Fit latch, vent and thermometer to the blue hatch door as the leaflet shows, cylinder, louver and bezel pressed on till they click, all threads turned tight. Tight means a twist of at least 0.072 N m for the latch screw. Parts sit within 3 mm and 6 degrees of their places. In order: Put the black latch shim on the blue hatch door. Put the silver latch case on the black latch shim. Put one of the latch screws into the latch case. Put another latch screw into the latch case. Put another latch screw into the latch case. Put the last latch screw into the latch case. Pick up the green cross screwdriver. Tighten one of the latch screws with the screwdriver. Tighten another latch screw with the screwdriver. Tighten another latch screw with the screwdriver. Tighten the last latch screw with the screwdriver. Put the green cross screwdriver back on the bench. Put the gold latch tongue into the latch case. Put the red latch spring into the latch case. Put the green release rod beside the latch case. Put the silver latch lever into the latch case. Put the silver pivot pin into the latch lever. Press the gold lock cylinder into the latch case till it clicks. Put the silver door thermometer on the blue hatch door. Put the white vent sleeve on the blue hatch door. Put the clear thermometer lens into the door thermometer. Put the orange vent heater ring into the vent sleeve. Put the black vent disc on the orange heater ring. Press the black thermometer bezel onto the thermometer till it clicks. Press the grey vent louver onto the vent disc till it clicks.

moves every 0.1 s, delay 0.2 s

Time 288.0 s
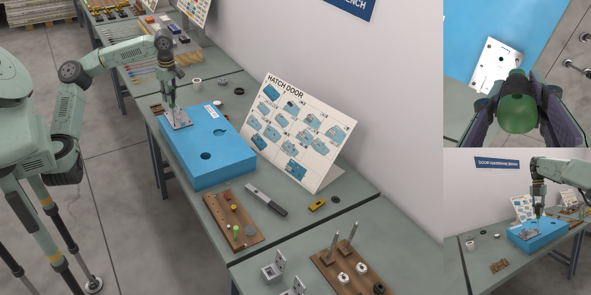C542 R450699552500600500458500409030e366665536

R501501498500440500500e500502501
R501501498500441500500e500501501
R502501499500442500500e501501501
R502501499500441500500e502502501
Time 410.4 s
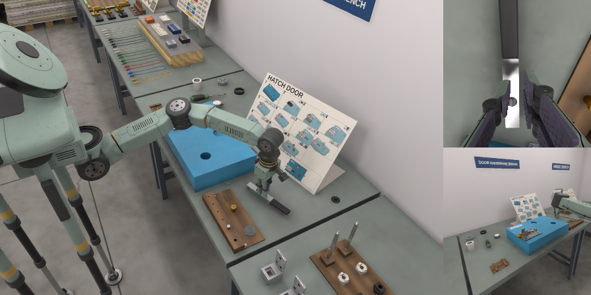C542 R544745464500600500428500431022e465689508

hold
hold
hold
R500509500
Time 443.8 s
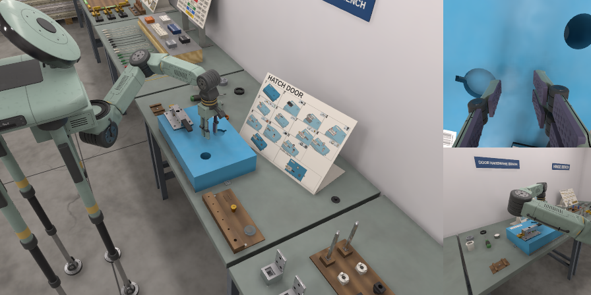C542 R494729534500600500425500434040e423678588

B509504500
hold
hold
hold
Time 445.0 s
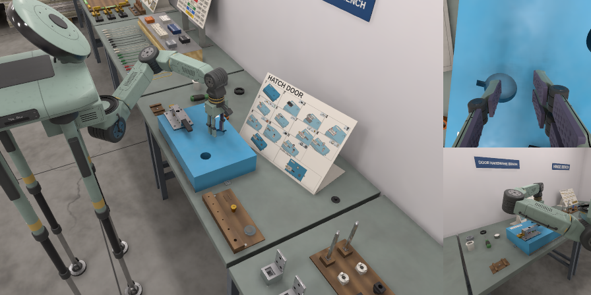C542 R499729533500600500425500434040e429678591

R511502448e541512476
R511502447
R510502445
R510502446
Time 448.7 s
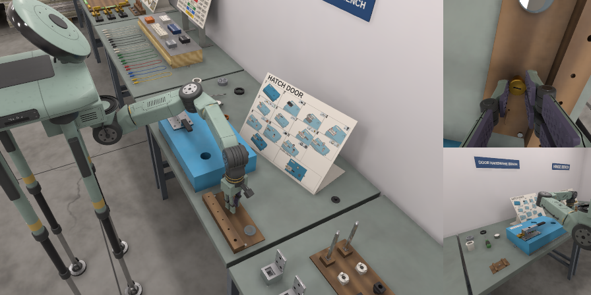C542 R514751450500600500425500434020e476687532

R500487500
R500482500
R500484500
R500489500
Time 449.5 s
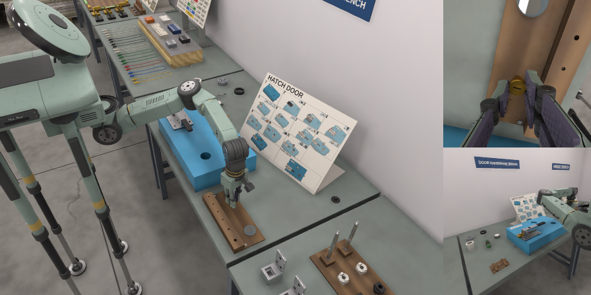C542 R514744450500600500425500434019e475684532

R500495500
R500486501
R496474507
R491463517
R484464529
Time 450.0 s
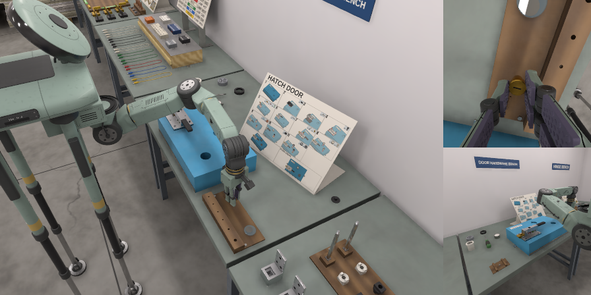C542 R513737451500600500425500434019e474681533

R478474542
R475486549e481497548
R473491551e482511551
R473492551e479512549
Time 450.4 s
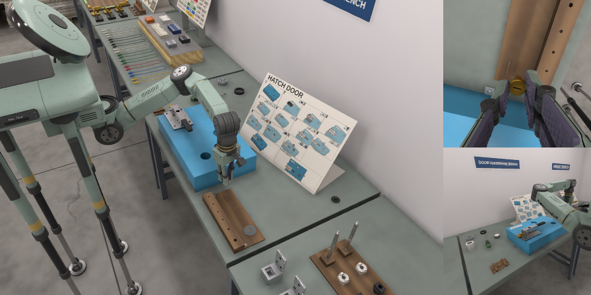C542 R505726468501600500425501434019e466675550

R472492552
R472492552
R472492552
R472492552e458499540
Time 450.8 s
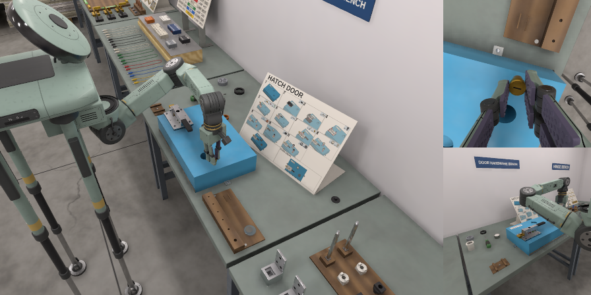C542 R494722488501600500425501434019e458678566

R473492551e455500537
R473492551
R472492552
R472492552e448506529
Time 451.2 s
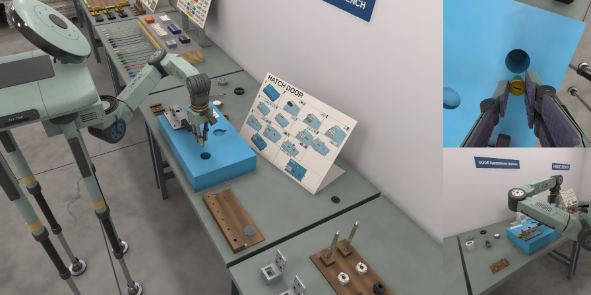C542 R483719511501600500425501434019e440678585

R472492552e441498523
R473492552e437496518
R473492551e438497512
R473492552e438497507
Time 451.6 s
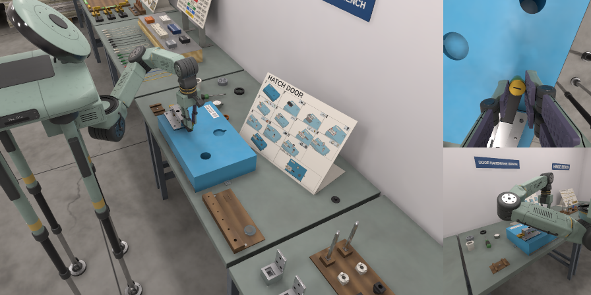C542 R469715536501600500425501434019e410680599

R473492551e437494501
R475494546e447497498
R480499538e456497495
R487506525e469496494
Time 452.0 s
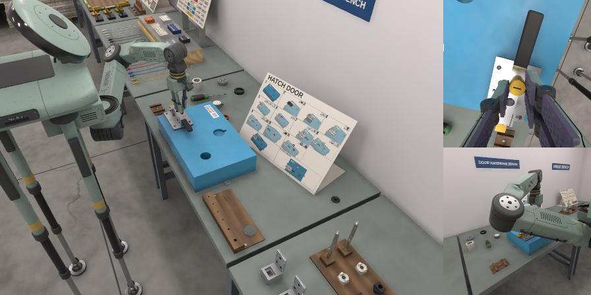C542 R458711558501600500425500434019e383679601

R494511512e484499497
R498509504
hold
R500501500
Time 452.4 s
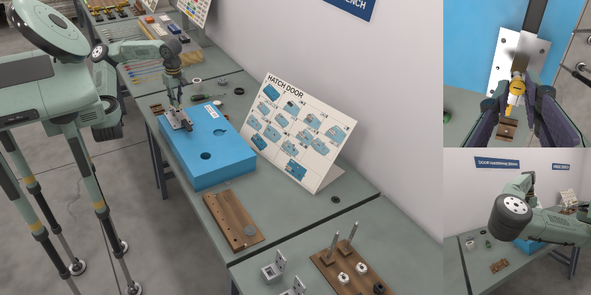C542 R454714565500600500425500434019e375678600

hold
hold
R501501499499499500500
R501502499
R501504499500499500500
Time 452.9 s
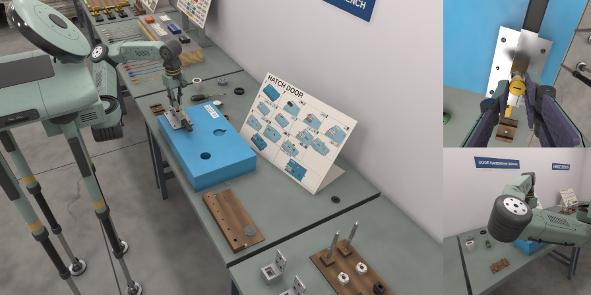C542 R454715565500600500425500434019e375679600

R501505499
R500504500
R500504500
R500505500
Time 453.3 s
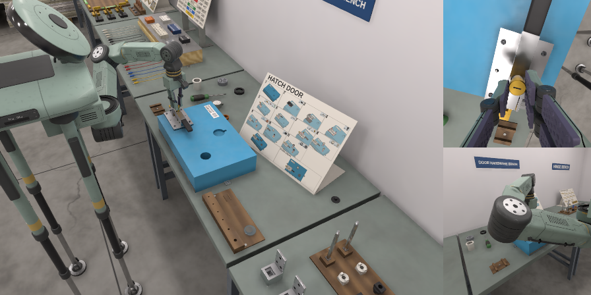C542 R455717565500600500426500433019e375680600

R500506500
R500499500
hold
R500498499
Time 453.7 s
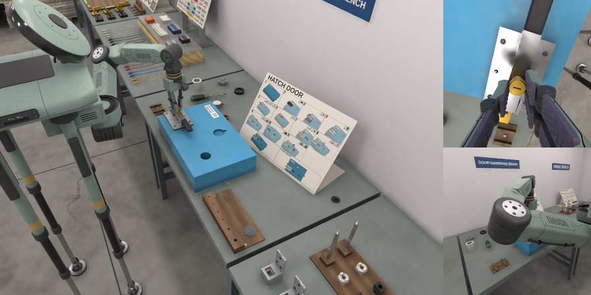C542 R455718565500600500426500433019e375680600

hold
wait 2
R499501499
R499502499
hold
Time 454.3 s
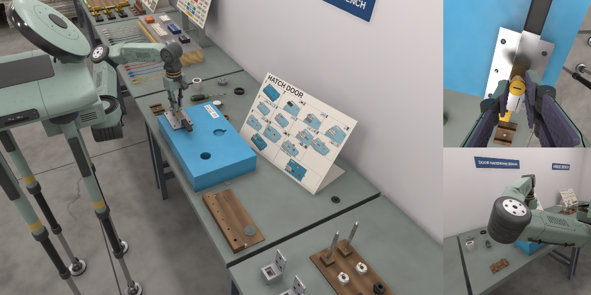C542 R455718565500600500426500433019e375680600

R499502500
R500502501
hold
R501500500
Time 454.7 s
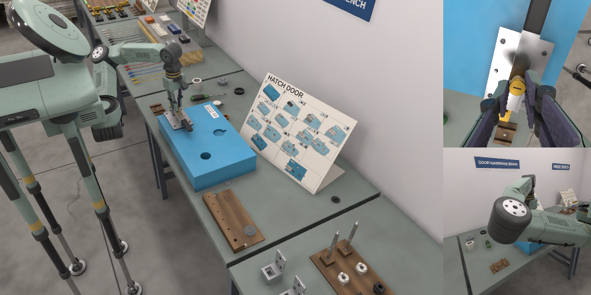C542 R454718565500600500426500433019e374680600

R502500500
R502500499
hold
R500499498
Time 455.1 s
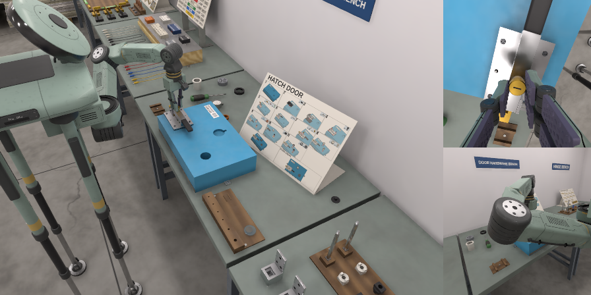C542 R455719565500600500426500433019e375680601

R499499498
R499500498
R499500499
hold
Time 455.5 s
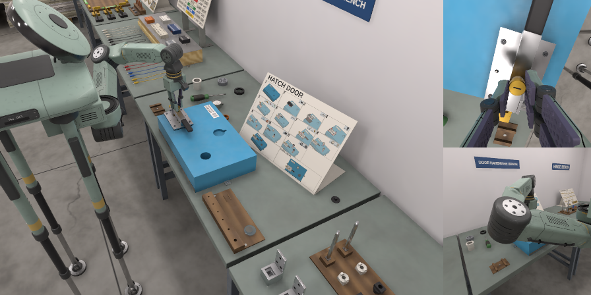C542 R455718565500600500426500433019e375680600

R500500500499500500490
hold
hold
hold
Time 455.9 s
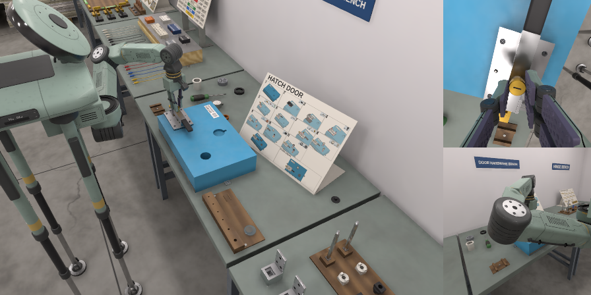C542 R454718565500600500426500433019e375680600

hold
R500501500
R500503500
R500504500
R501504499
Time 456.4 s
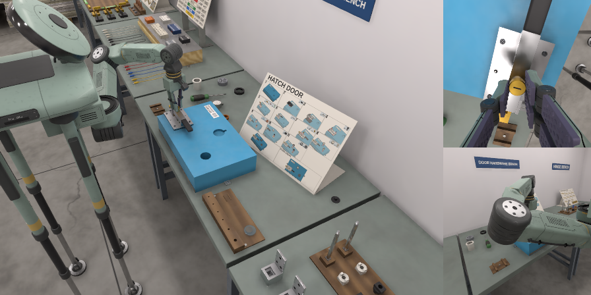C542 R454719565500600500426500433019e374681601

R501505499
R500505499
R500505499
R500505499
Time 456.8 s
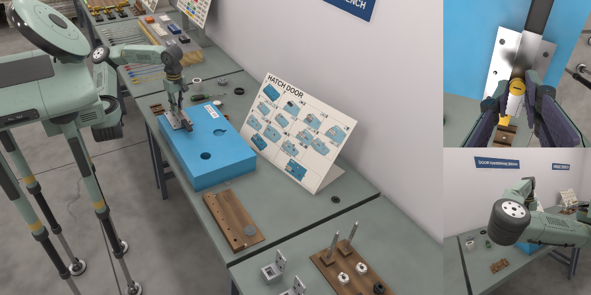C542 R455721565500600500426500433019e374681601

hold
R500500500
hold
hold
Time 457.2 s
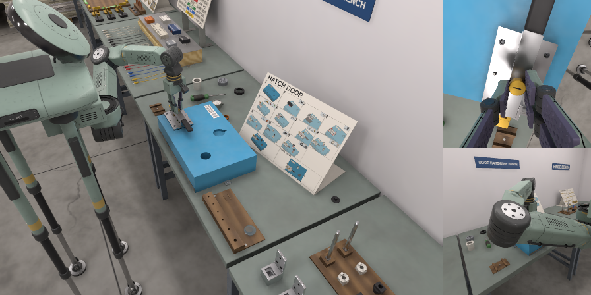C542 R455722565500600500426500433019e374682601

R500500499
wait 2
R500503499
R500506499
R500508499
R500510499
R500511499
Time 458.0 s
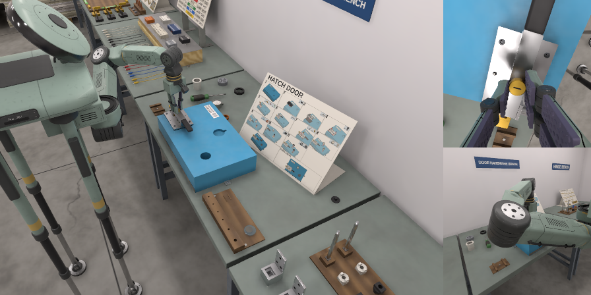C542 R454722565501600500426500433019e374682601

hold
R500508499
R500504499
R500502499
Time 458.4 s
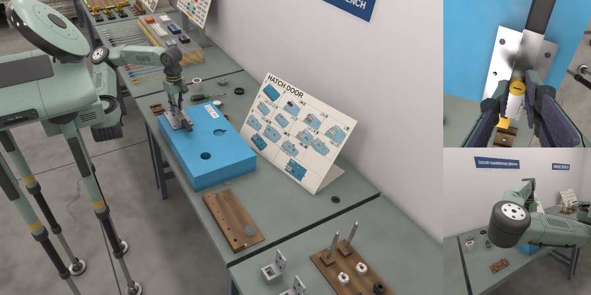C542 R454722565501600500426501433019e374682601

R500501499
hold
hold
R500500500500500500500
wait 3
R500500500500500500512
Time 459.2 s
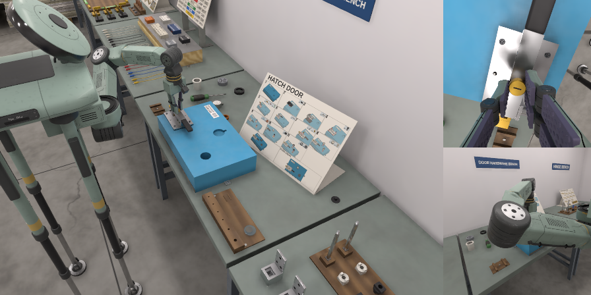C542 R455722565501600500426500433019e374682601

hold
hold
hold
hold
hold
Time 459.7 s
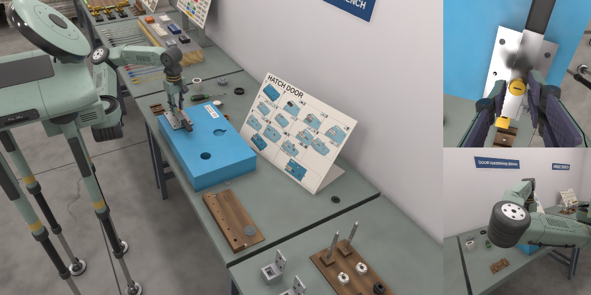C542 R455722565501600500426500433031e374682601

R500497500
R500490499500500501500
R502483501500499501536
R506479507500498500500
R512484517500496500500
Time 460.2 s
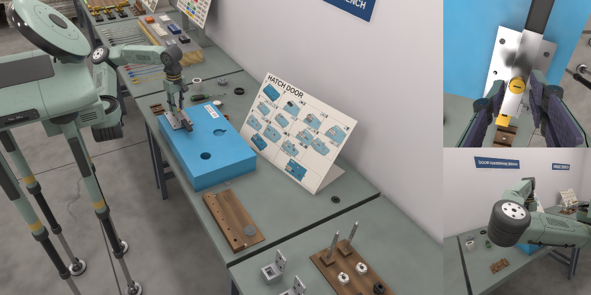C542 R455719565500600500426500433031e375680600

R521499530500493500500
R529512539500490500500
R531517542500489500500
R530516541501490499500
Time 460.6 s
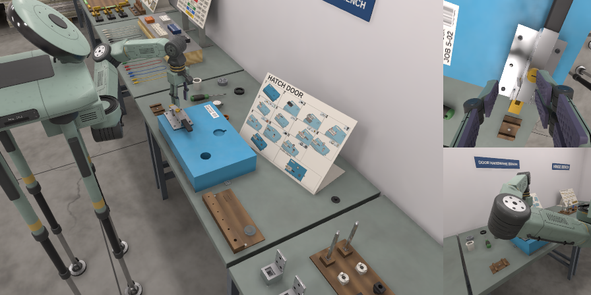C542 R460715572500600500430500428051e378679600

R530516541501490499500
R530517542501490499500
R531517543501489499500
R531516543501489499500
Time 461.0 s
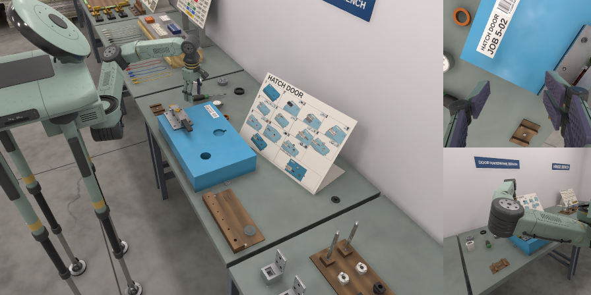C542 R475722593499600499444499417067e389683603

R531517543501490500500
R530519541501490500500
R529521539501489499500
R524523533502490499500
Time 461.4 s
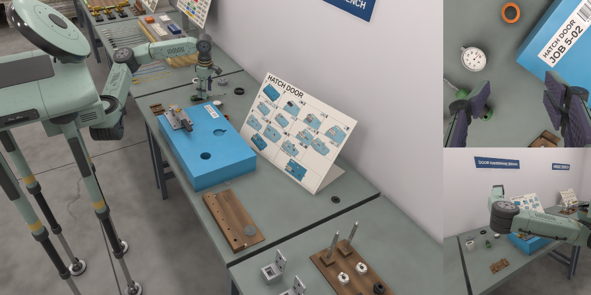C542 R489730611499600499458498409067e403686603

R516526522
R509526511
R503519504501500499500
R501512501
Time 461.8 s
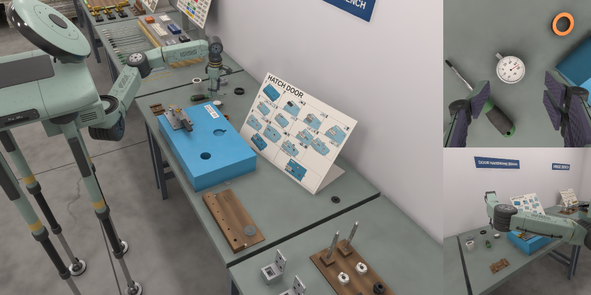C542 R498740623499600499468499405067e411692603

R500505500
hold
hold
hold
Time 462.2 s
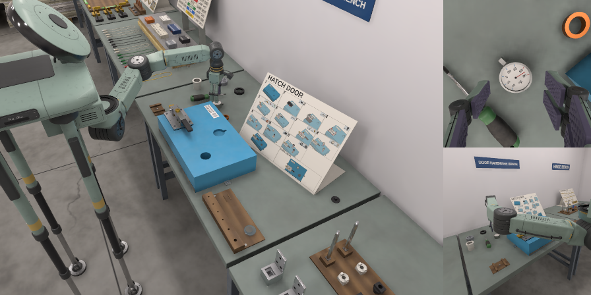C542 R498745624500600500468500405067e411693603

R501507501
R501515501
R501519501
R500517501
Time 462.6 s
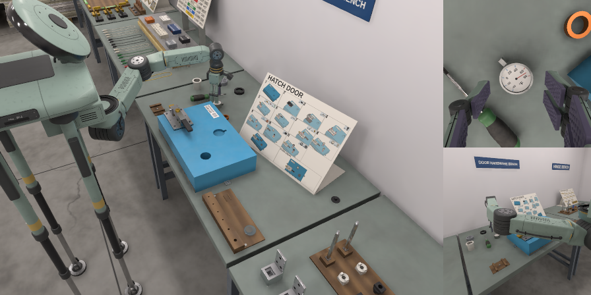C542 R498748624500600500468500405067e411695603

R500512500
R500509500
R500505500
hold
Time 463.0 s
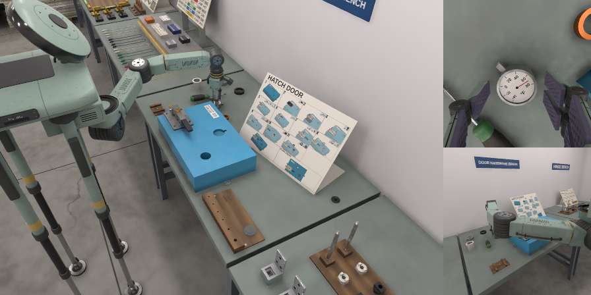C542 R498754624500600500468500405067e411698604

hold
R500499500500501500473
hold
hold
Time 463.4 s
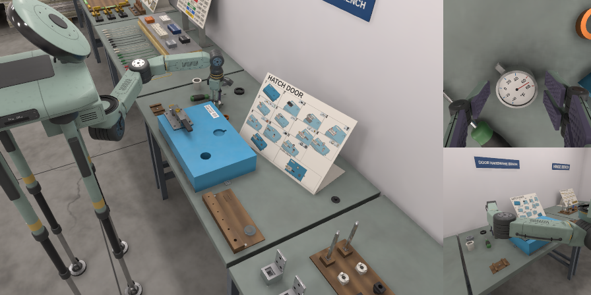C542 R498754624500600500467500405067e410698604

hold
hold
hold
hold
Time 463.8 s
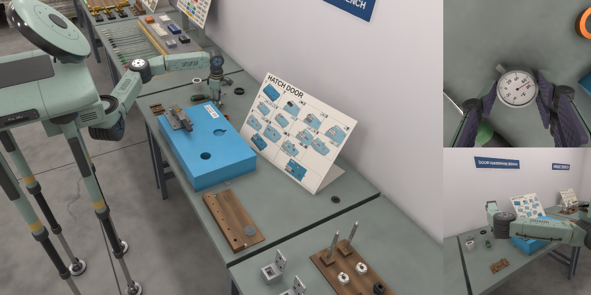C542 R498754624500600500467500406048e410698604

hold
R500499500500500500490
R500492500
R500484500
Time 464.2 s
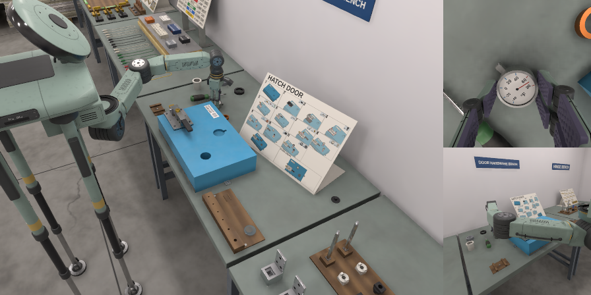C542 R498754624500600500467500406048e410698604

R500482500
R500485500
R500492500
R500497500
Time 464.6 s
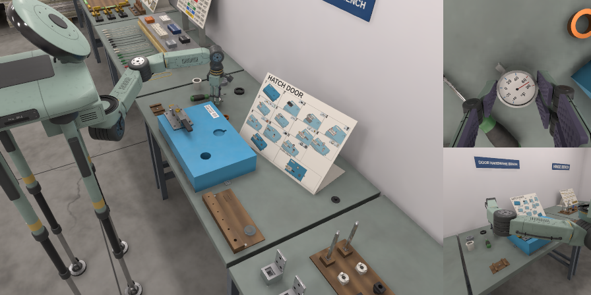C542 R498747624500600500467500406048e411695603

hold
hold
R500491500
R500481498
R500468492
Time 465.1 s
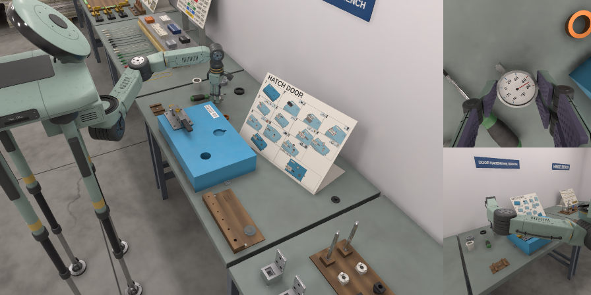C542 R498745624500600500467500406048e411693603

R501459484
R501461470
R502471458
R503483450
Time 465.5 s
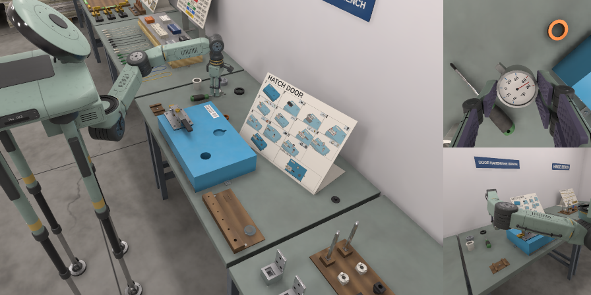C542 R499730616500600500467500406048e411685601

R503493445
R502498444
R502500444
R503500443
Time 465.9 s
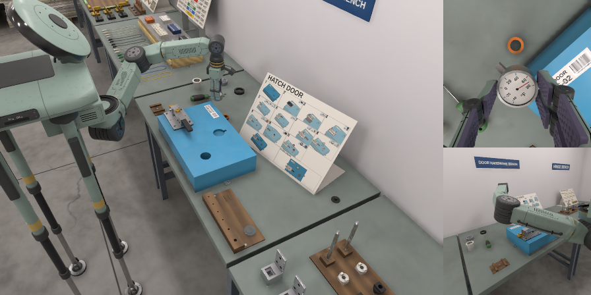C542 R499725594500600501467501406048e411681600

R503499444
R503499444
R503500444
R503500445
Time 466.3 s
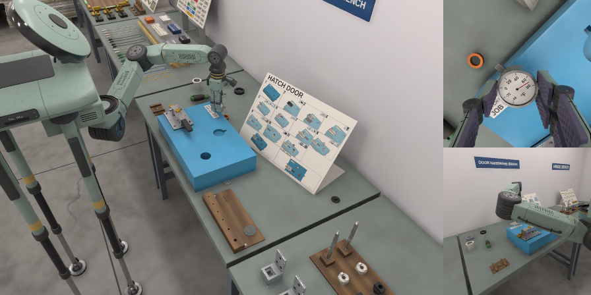C542 R500725572500600501467501406048e414679598

R502500447
R502504457
R501508469
R501511484
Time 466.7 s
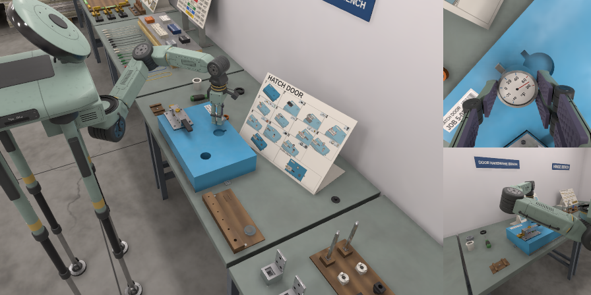C542 R501725546500600501467501406048e424675592

R501511493
R500507498
hold
hold
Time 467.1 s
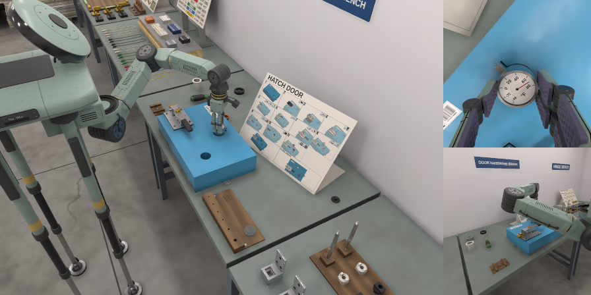C542 R501730541500600500467500406048e427676592

hold
R500501501
R499502501500501499500
R499504501
R499505500
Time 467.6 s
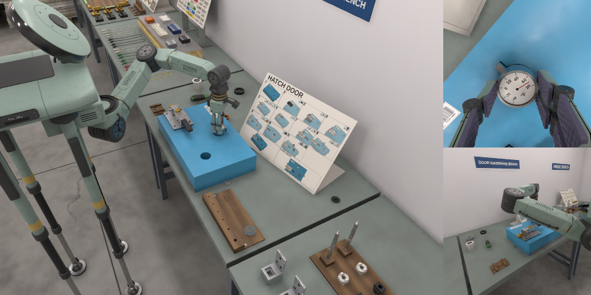C542 R501730542500600500467500406048e426676592

R500505500
R500505500
R500505500
R500505500
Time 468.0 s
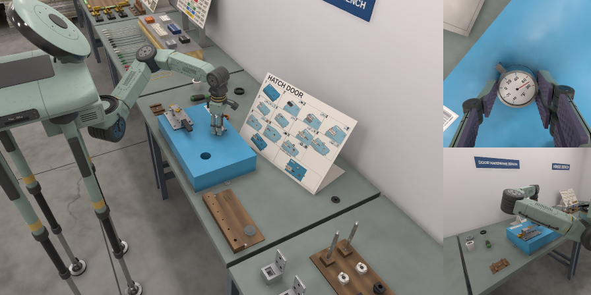C542 R501732542501600500466500406048e426677593

R500505500
R500505500
R500504500
R500500500
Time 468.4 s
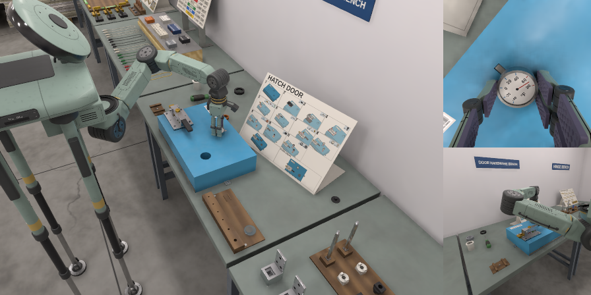C542 R501734542501600500466500406048e426678593

hold
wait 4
R500500500500500500512
hold
hold
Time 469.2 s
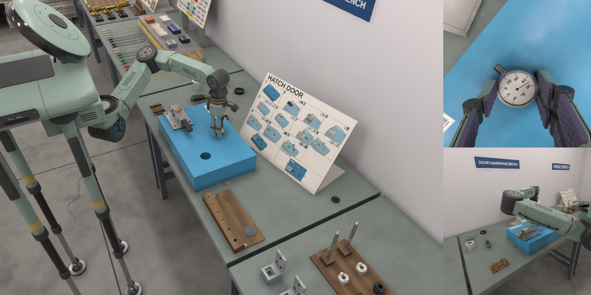C542 R501734542501600500466500406048e426678593

hold
hold
hold
R500498500
